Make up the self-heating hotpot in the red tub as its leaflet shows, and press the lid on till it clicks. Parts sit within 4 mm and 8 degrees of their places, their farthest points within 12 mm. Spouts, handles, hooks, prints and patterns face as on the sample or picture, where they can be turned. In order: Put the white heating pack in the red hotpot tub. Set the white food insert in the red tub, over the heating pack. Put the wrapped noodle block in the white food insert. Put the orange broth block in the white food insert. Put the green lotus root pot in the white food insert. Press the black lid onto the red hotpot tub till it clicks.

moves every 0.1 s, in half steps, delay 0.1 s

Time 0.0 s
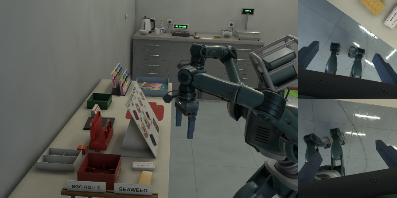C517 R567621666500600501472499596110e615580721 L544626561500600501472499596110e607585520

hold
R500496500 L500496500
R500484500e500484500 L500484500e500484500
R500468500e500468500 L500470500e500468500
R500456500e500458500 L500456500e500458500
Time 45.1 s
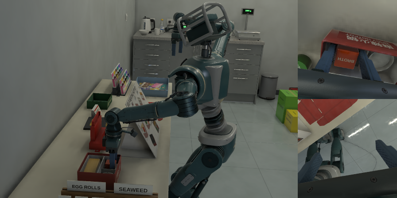C517 R553594787501600501541499591110e626553798 L475677584500600501494501400048e544600564

L500460500
L498444504
L494438508500504500500
L486446520500510500500
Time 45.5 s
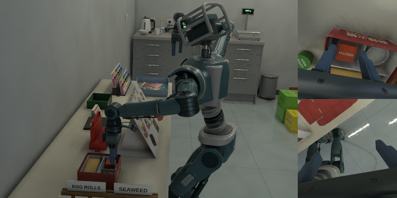C517 R553594787501600501541499591110e626553798 L475670584500600501494501400048e546600564

L477462537500518500518
L464482553499526499500
L455498567499532499500
L450510574500536500500
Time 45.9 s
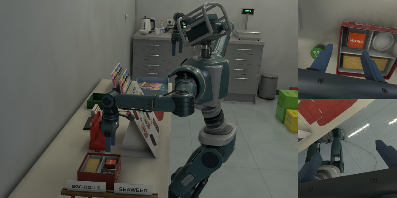C517 R553594787501600501541499591110e626553798 L470661592500600500481500402062e540600564

L452518575500538500500
L456524568500534500500
L463528557501528501500
L475526538501520501500
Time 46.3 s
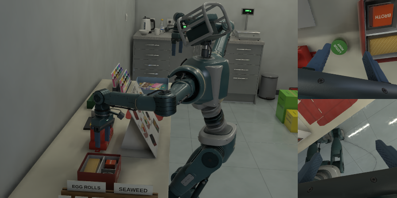C517 R553594787501600501541499591110e626553798 L459665609501600500453500412066e521603570

L485520522500512500500
L492510509
hold
hold
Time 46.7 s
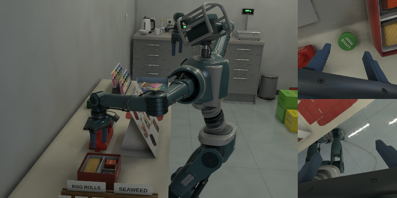C517 R553594787501600501541499591110e626553798 L456669614501600500446500416066e517604571

hold
hold
L500520500
L501540499
L501554499
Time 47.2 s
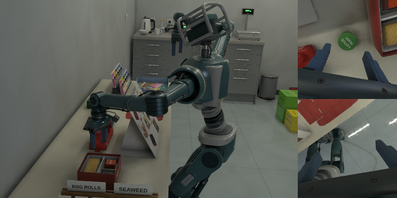C517 R553594787501600501541499591110e626553798 L456672614501600500446500416066e517604572

L501558499
L503548500
L500530500501500501495
L500516500
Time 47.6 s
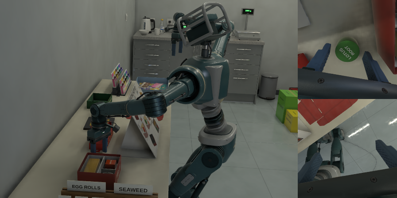C517 R553594787501600501541499591110e626553798 L456682613501600500447500415066e515605572

L500506500
L500502500
L500500500500500500481
hold
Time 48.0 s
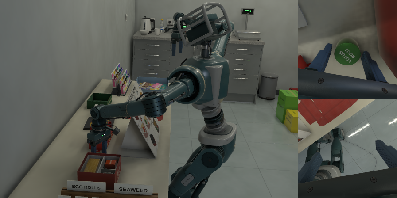C517 R553594787501600501541499591110e626553798 L456684613500600501447501415061e515605573

hold
hold
hold
hold
L500482500500500500494
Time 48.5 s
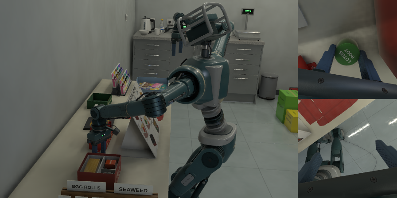C517 R553594787501600501541499591110e626553798 L456684613500600501447501415046e515605573

L500464500
L500448497500498500500
L502438493500494500500
L505428479500484500500
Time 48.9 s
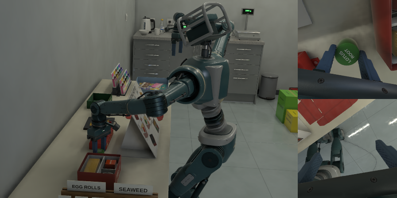C517 R553594787501600501541499591110e626553798 L456676613500600501448500415045e518604571

L509426465499476499500
L511436458500472497500e532496485
L512454457500470500500e531500486
L514476450500462500500e533498486
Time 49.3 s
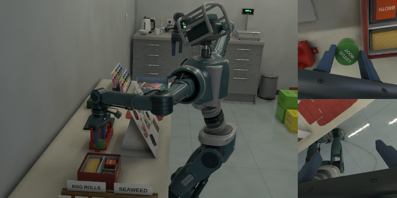C517 R553594787501600501541499591110e626553798 L458662607500600501461501408045e523602569

L516492437500454500500e539496487
L519500425500446500500e546498486
L522500416500440500500
L524500412500436500500
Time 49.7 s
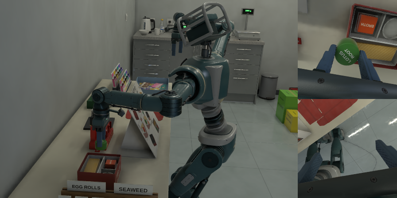C517 R553594787501600501541499591110e626553798 L461659593500600501494501400045e532602566

L523502415499438499500
L519502425499446499500
L515500439499458501500
L511500458499470501500
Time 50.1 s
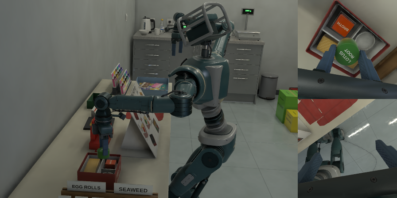C517 R553594787501600501541499591110e626553798 L466659575500600501538501408045e541600564

L507500475500482500500
L503500489500492500500
hold
hold
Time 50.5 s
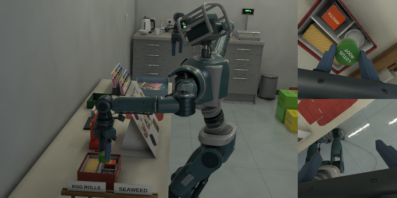C517 R553594787501600501541499591110e626553798 L468659569500600501553501415045e543600564

hold
L509512489500498500500e504508499
L518526478
L517544480
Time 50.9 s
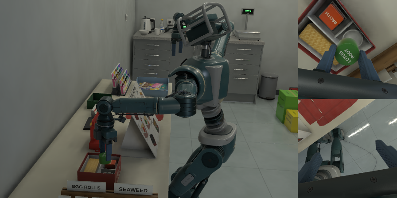C517 R553594787501600501541499591110e626553798 L470662566500600501554501416045e545601564

L509558489
L503558495
L501546499
L500532500500500500500
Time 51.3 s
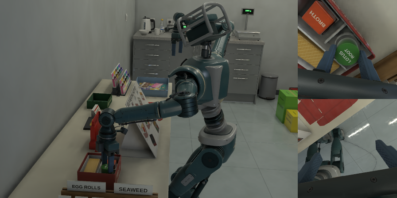C517 R553594787501600501541499591110e626553798 L471673565500600501554501416045e545601564

L500522500
L500512500
hold
hold
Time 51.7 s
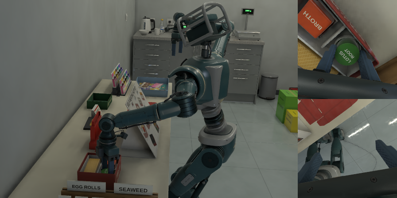C517 R553594787501600501541499591110e626553798 L471677565500600500554500416045e544601564

L500500500500500500510
L500500500500500500508
hold
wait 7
L500480500
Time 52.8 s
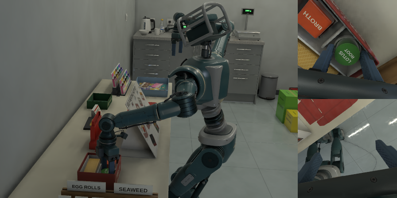C517 R553594787501600501541499591110e626553798 L471677565500600500554500416053e544601564

L499460501e507504499
L498444504e507504499
L494434511500498500500e503498500
L484436533500494500500e490498501
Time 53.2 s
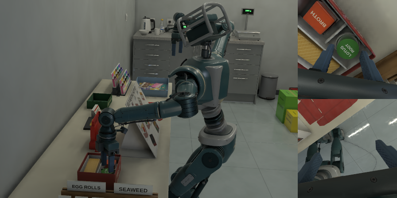C517 R553594787501600501541499591110e626553798 L471669565500600501554501416053e545601564

L471446558500488500485e473504503
L461456580500484500500
L458464591501484499500
L458470597501482499500
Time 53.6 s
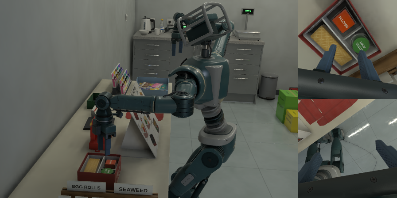C517 R553594787501600501541499591110e626553798 L465657577500600501560501420041e540601564

L459474601500480500500
L460474603500482500500
L461474604500482500500
L464474604500480500500
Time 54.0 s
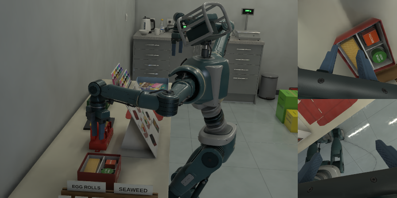C517 R553594787501600501541499591110e626553798 L455650601500600501572500430038e521602570

L467474602500480500500
L470472604500480500500
L471474606500480500500
Re501500499 L473480607501480501500e429496555
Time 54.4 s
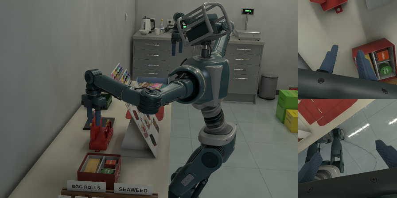C517 R553594787501600501541499591110e626553798 L448644624501600500581499442038e504603580

L475488608501480501500e434494559
L478496608500480500500e438498563
L481502611501480499500e441500569
L484504611501480499500e443498577
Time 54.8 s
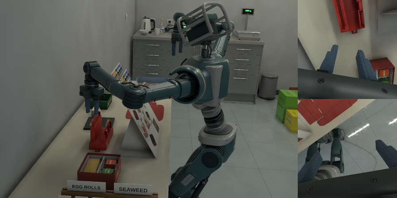C517 R553594787501600501541499591110e626553798 L444642645501600500588499453038e493602590

L486504611501480501500
L489504611501480501500
L491506613500480500500
L494506610500482500500
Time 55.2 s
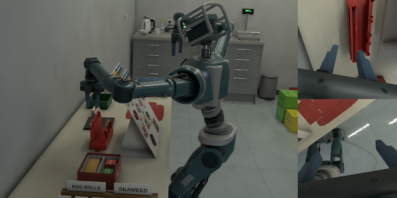C517 R553594787501600501541499591110e626553798 L441642669501600501594499467038e482602607

L496506610501482501500
L498510612501480501500
L502516611500480500500
L505526608500482500500
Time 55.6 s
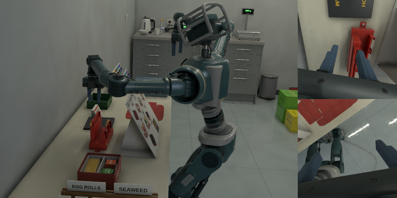C517 R553594787501600501541499591110e626553798 L440645697501600500599499483038e474602634

L505530605501482501500
L504530595501484501500
L505524578501486501500
L505518554500490500500
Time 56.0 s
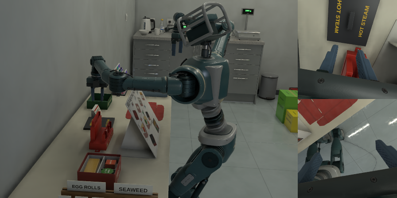C517 R553594787501600501541499591110e626553798 L441651718501600500600499496038e475604653

L504510534
L502504517501498501500
hold
hold
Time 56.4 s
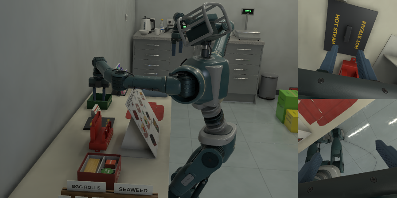C517 R553594787501600501541499591110e626553798 L442653725501600500600499500038e476605658

hold
hold
Re499500501 L500500500e500478500
Le500462497
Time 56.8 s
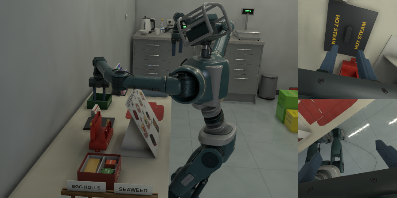C517 R553594787501600501541499591110e626553798 L442653725501600500600499500038e476605658

Le501454499
Le503458503
L501500499e504454507
L501502499499500499500e508456509
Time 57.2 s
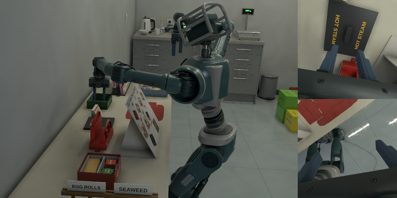C517 R553594787501600501541499591110e626553798 L442653725500600500600500500038e476593658

Le509460510
Le511462512
Le513460515
Le515462516
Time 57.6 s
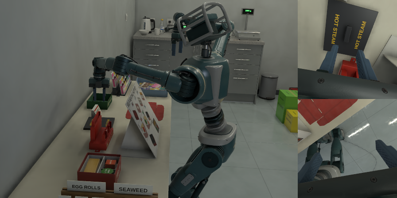C517 R553594787501600501541499591110e626553798 L442653725501600500600499500038e478587660

L501500499e515464516
Le512474513
L500500500
hold
